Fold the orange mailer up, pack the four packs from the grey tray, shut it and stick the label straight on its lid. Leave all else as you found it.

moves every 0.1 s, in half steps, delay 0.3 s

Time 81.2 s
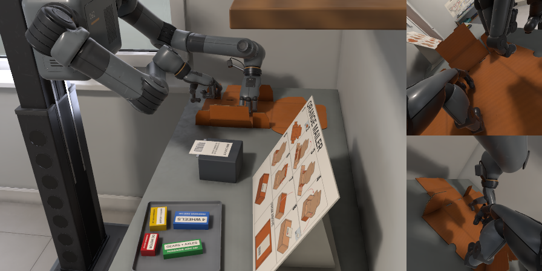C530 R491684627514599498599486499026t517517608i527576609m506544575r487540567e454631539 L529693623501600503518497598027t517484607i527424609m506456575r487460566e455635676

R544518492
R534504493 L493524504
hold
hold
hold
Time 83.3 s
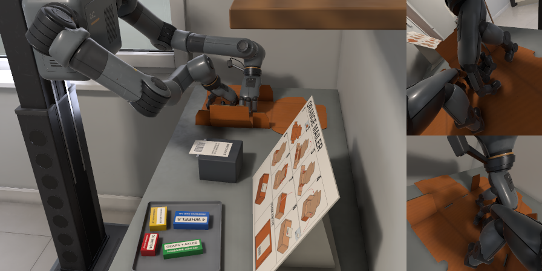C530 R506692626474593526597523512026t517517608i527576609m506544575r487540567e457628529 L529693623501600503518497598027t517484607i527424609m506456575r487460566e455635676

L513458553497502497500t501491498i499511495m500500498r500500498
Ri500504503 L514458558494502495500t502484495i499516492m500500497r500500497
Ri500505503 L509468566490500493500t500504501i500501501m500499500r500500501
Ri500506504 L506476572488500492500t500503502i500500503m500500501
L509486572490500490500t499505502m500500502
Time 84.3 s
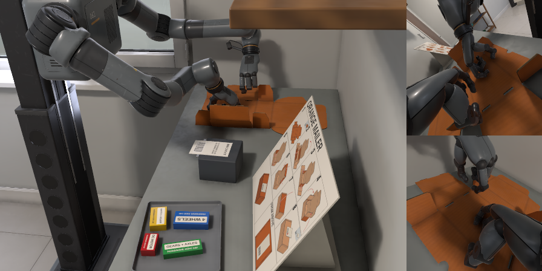C530 R506693626474593527596523512025t517517608i526574608m506544575r487540567e457628529 L534681650512599492520505598011t517473607i526435609m506456575r487460567e451629687

Ri500508504 L558512489i501491503m500500502
L541514492
Ri501509504 L523512497t500501500i500499500
R499516501 L507506501
Ri501510504 L502502504
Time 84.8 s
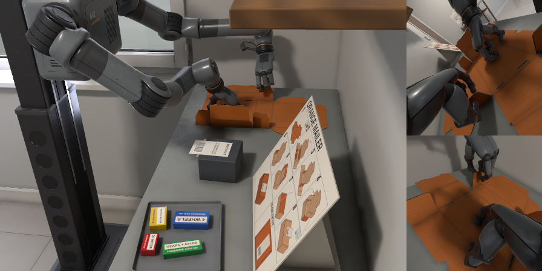C530 R506693626474593527597523512025t517517608i526574609m506544575r487540567e457628529 L551682648519598489521507598010t517472608i526435609m506456575r487460567e465626677

hold
hold
Ri501511503
L504504501
Ri501512503 L507506504
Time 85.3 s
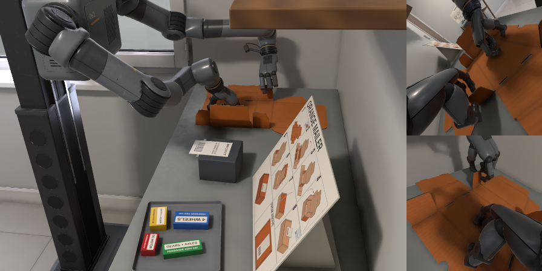C530 R506693626475593527597523512025t517517608i526574609m506544575r487540567e457628529 L553683648519598490520506598010t517473608i526435609m506456575r487460567e466625676

hold
R500516500 L504504501
L503504500
Ri501511504
R500508500497498503500t500503500i500502502
R497476500494492497500t500509500i499493501
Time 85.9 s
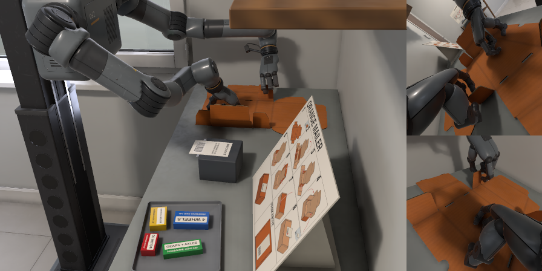C530 R506693627475593527597523512026t517517608i527575609m506544575r487540567e457628529 L553683648519598490520506598010t517473608i526435609m506456575r487460567e467625676

R493444499490484490500t501504500i500497499 L497502503
R480434495485470478500t501509498i499489495m500500498r500500498 L472490509
R461446488482458469500t502517494i499483491m500500497r500500497e520464467 L445482517499500501500
R450456483479454464500t499500500i500496500m500500501r500500501e517466461 L431486517499500504500
R448468479481456465500t499496501i500500503m500500502r500500502e513470460 L434496509502500507500
R455480474482454467500t499494503e510470457 L442504489505500513500
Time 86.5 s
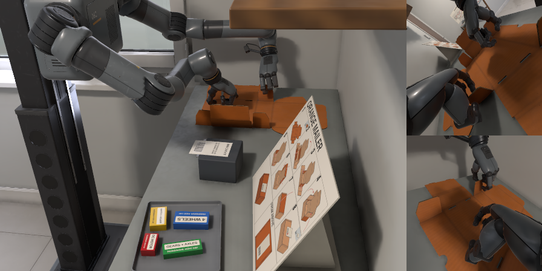C530 R504682625483597516595513527015t518525607i526569607m506544574r487540566e461622523 L550683650519598490520506598010t517473608i526435609m506456575r487460567e460627681

R465486470484450471500t500498501i500500501e509466456 L452506469509500517500
R471492464488446481500t501508497i499490496m500500498r500500498e508458447 L469512446510500515500
R476496461493442490500t500501500i500500501m500501500r500500499 L484518433512500511500
R480496460491440495500i500502501m500500501r500500501 L494526431512500511500
R483498462491442495500m500500501r500500501 L498534441512498511500
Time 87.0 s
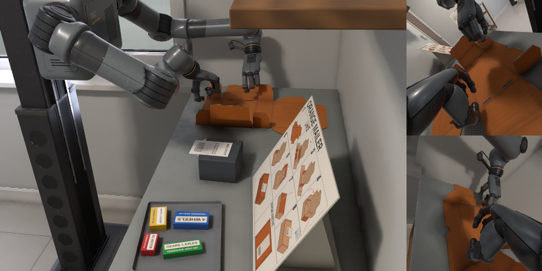C530 R492675618512599498574493567011t517527607i526565608m506544575r487540567e464613511 L533682647509599495520504598011t517473608i526435609m506456575r487460567e451630686

R488510472493446496500 L502536463509498505500
R492524479494454497500 L502534483506500500500
R497546489494468497500e506488505 L500528497
R498560496497482497500e502512513 L500522500
R499544499e499518510 L500520500
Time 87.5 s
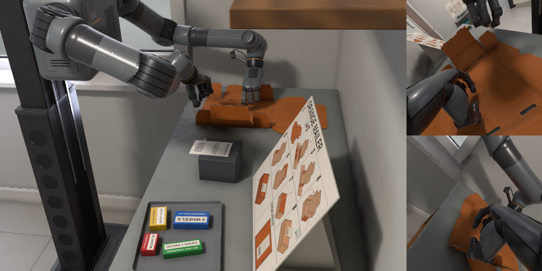C530 R488676609520598499530495595010t517528607i526565609m506544575r487540567e465600501 L532691633501600504519496598011t517473608i526435609m506456575r487460567e456632678

Re497510500 L500522503
L500522503
R506502500 L500522503501500501500i500498503
Lt500499501
Lt500496500i500501501m500500498r500500498
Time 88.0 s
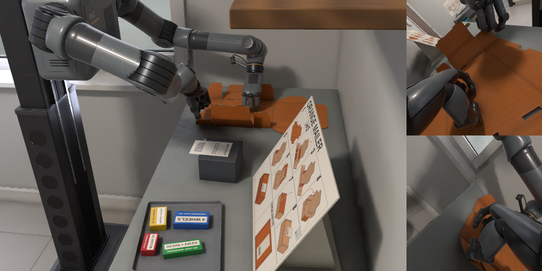C530 R487685608522598500518496598010t517528607i526565609m506544575r487540567e465602503 L532694632502600504519496598010t517473607i526436607m506456575r487460567e457633677

Lt501493499i500504500m500500497r500500497
Lt501492498i500505499
R504500501 Li500504500m500500497r500500497
R504500501499500501500 Lt500498500i500502501m500500497r500500497
Lt500501501i500501502m500500497
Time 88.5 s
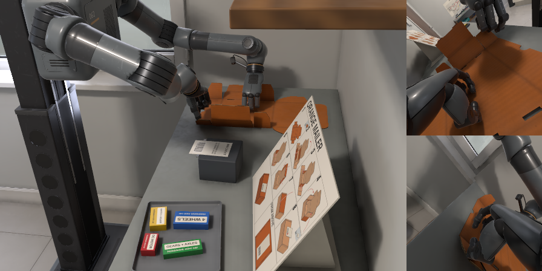C530 R487685607522598500518496598010t517528607i526565609m506544575r487540567e465602503 L532694632501600504519496598005t518469606i525438605m506456573r487459565e457633677

L502518510t499503502i500500503m500500497r500500497
Lt499504502i500499503m500500497
Lt499505502i500498503r500499498
Re490520493 Lt499505502i500497503m500500499r500499500
R504502504e476548485 Lt499505502m500500502r500500502
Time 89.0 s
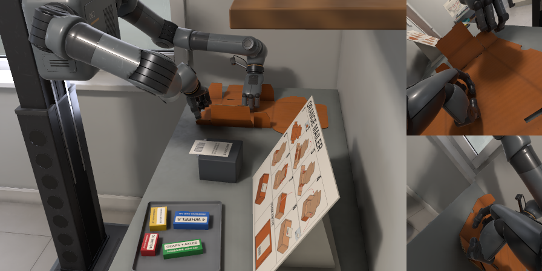C530 R487685607521598499518497598010t517528607i526565609m506544575r487540567e465601503 L532694632501600504519496598001t518465605i525439605m506456568r487459561e457633677

Re463566481 Lm500500503r500500503
Re456572483 Lm500500504r500501503
Re450574489 Lt499504502m500500503
Re446576496 Li500497503r500500502
Re441576502 L502518507m500500502
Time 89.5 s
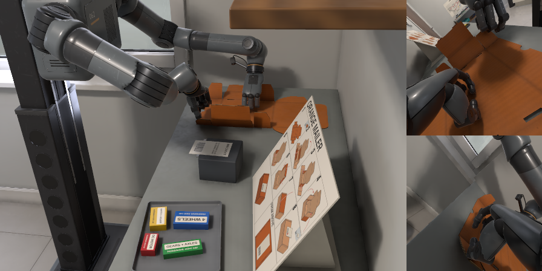C530 R488685608521598499518497598010t517528607i526565609m506544575r487540567e458614500 L532694632501600504519496598004t518468605i525438605m506456569r487459562e457633677

Re437576509 Lr500500502
Re433574519
R504500501e430572527
R504500501500500500500e427568536
Re426562546 Lt500503502
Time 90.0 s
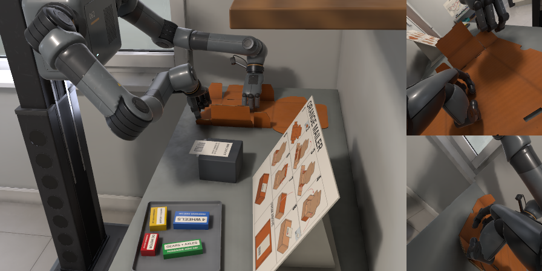C530 R488685608521598500518497598010t517528607i526565609m506544575r487540567e442634502 L532694632501600504519496598005t518468606i525438605m506456573r487459565e457633677

Re425556556
Re425550564
Re441534554
hold
R503502500
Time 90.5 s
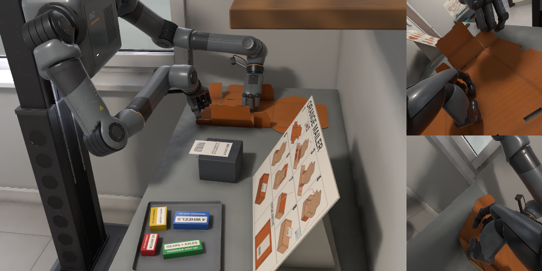C530 R488684607521598500518496598010t517528607i526565609m506544575r487540567e422650515 L532694632501600504519496598005t518468606i525438605m506456573r487460565e457633677

hold
hold
R504482507t500498500i500502500
R506462508t500497500i500503500 Lm500500501
R504454501t500492501i501508500
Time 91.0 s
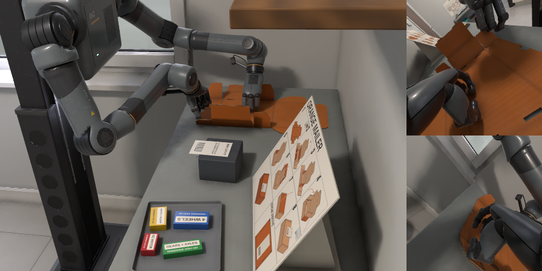C530 R488685607521598499518497598010t517527607i526565609m506544575r487540567e419652518 L532694632501600504519496598005t518469606i525438605m506456573r487460565e457633677

R501458490t500492501i501508500
R499482477t500494500
R498512470
R498536479e477506486
R501548493e480506498
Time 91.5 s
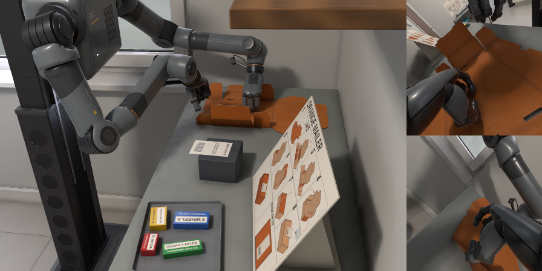C530 R487675606522598500518496598022t517520608i526573609m506544575r487540567e421651517 L532694632501600504519496598005t518468606i525438605m506456574r487460565e457633677

R506544505
R506532511
R505518510
R503506503
hold
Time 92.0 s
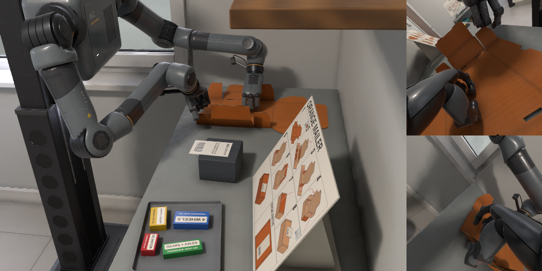C530 R487684603521598499518497598024t517518607i526574609m506544575r487540567e417652516 L532694632501600504519496598005t518469606i525438605m506456574r487460565e457633677

hold
R507504513503500500500t501503500i500497500
R511506524506500500500
R512506528506498500500t501511498i499490497m500500497r500500498
R512506525507498498500t501514497i499487495r500500497
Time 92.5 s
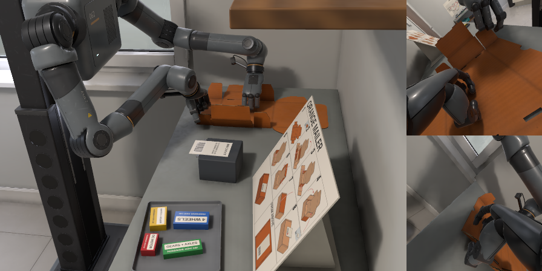C530 R487685604521598500518496598024t517518607i526574609m506544575r487540567e417652516 L532694632501600504519496598005t518469606i525438605m506456574r487460565e457633677

R512504525507498498500t502519494i499483492m500500497r500500497
R511506527507498498500t502516495i499487494m500500497r500500497e516496504
R512508528507498498500t501517494i499492497m500500497r500500497e523494499
R513508524i500498501m500500497r500500497e521494498 L497520506
R507504490494502503500t501517494m500500497r500500497
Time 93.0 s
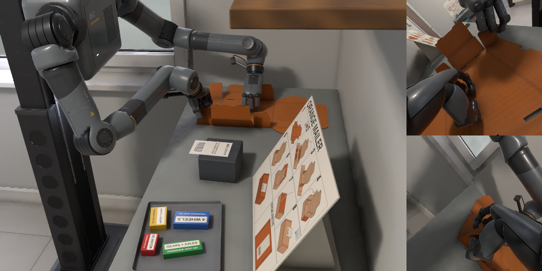C530 R489686611523597506517490598008t518527606i525557603m506546573r487540564e420652519 L532694632502600504519495598005t517469606i525439605m506456574r487460565e457633677

R502498458486504503500i500501502m500500497r500500497
R499498463489502503500i500500501m500500497
R500498486t500510495i500498499m500500497r500501497
Rt501513494i499488494
R504498498t502518492i499484492m500499498 L494520503
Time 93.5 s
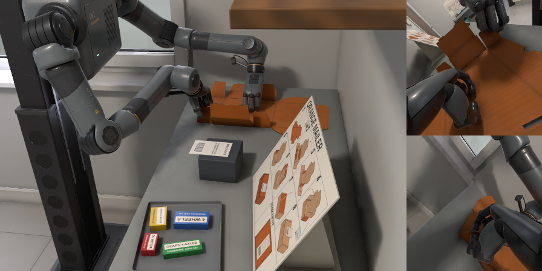C530 R489685608522598500518496598000t520536604i525555603m506548570r487540559e422651516 L533694632502600504519496598006t517470606i525439605m506456574r487460565e457633677

R510496498499500501500i499484492r500501499
R515492495497500506500t502519490i499483490r500502499
R525490494497500509500t502521488i499482488m500499499
R532488495497500511500t502522487m500499499
R538488495497500511500i499483487 L496520504
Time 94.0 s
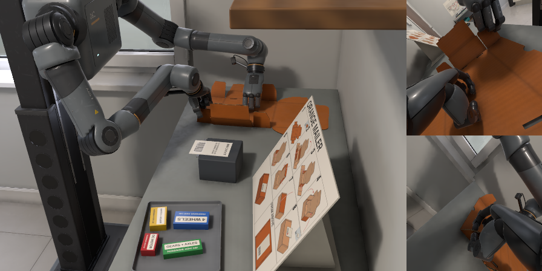C530 R490684607520598499519497598000t519537606i525554606m506548567r487542557e424650516 L533694632502600504519496598006t517470606i525439606m506456574r487460565e457633677

R541492495497500511500
R542496493498500514500e548474504
R544500495498500514500t503522485m500498499e555468497
R545508496497500511500e550470500 L495520506
R544516495497500511500e545470502
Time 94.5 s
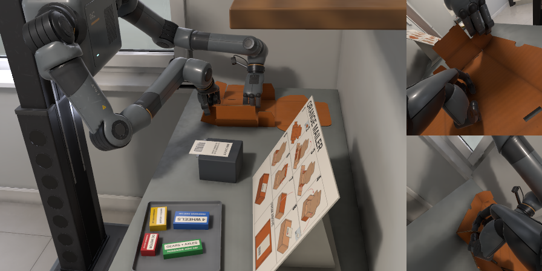C530 R497682605509600497520502598000t519537608i524552606m506548566r486543556e434646518 L533694632502600504519495598006t517470606i525439606m506456574r487460565e457633677

R544526492496500513500t503522486i499485489m500498499e544468500
R537534491497500511500e533478503
R517528494497500506500
R493520496497502497500 L499520504
R479512499
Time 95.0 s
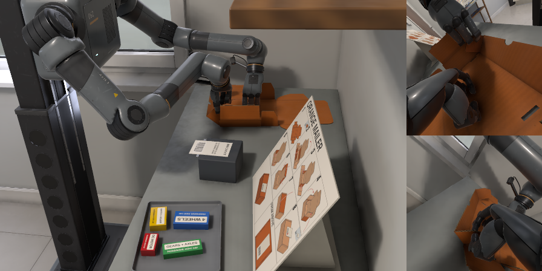C530 R506681604498600494519506598000t517537606i524552605m506546564r486543556e446637518 L532694632502600504519495598006t517470606i525438606m506456574r487460565e457633677

R475508501t504517491i499488492
R484508502t503505497i500496497m500500501
R493510502t502499499i500501499
Rt502498499i500502499
Rt501497500i500503500
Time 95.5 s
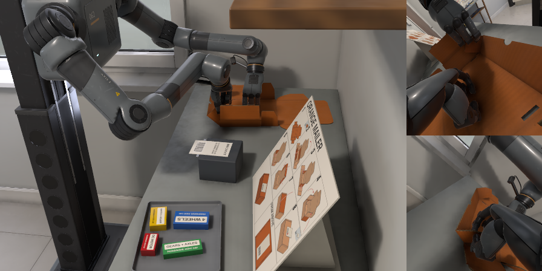C530 R503681604500600493519507598000t514538607i524552607m506546562r486543556e444639516 L533694632501600504519495598006t517470606i525438606m506456574r487460565e457633677

Rt501497500i500503500
Rt501496500i501504500
hold
Rt500499500m500500502
hold
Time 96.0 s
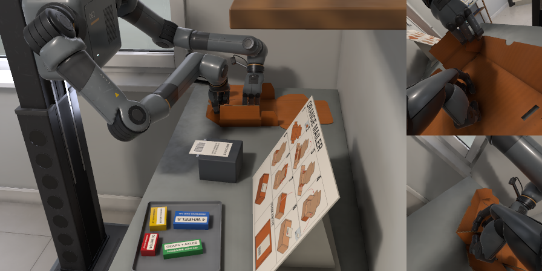C530 R502681604500600493519506598000t516534606i525555606m506546562r486543556e443639516 L533694632502600504519496598006t517470606i525438606m506456574r487460565e457633677

R504502498m500499503
R504470498
R503438503500504500500t500499500i500503501m500499503r500499502
R498444517503522497500t501492501i501510502m500499505r500498506
R494468533507544493500t501487502i501516503m500499507r500498507
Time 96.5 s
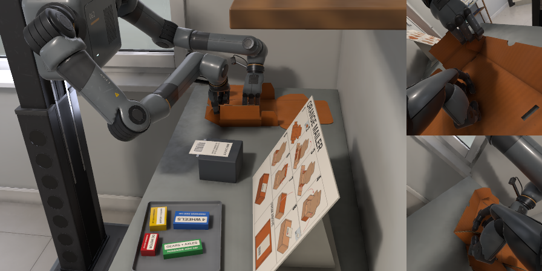C530 R502679604499600493519507598002t516532606i525557606m506545565r486543556e444639516 L533694632501600504519496598006t517470606i525438606m506456574r487460565e457633677

R490486540510554490500t501488500i501515502m500499507r500498507e469526515
R487494540510556490500t501490501i501510501m500500505r500499505e475518512
R484498540508556488500t500495500m500500503e483512512
R481502540508556488500r500500502e477520528
R476508537507556493500t500499500m500500501e465530549
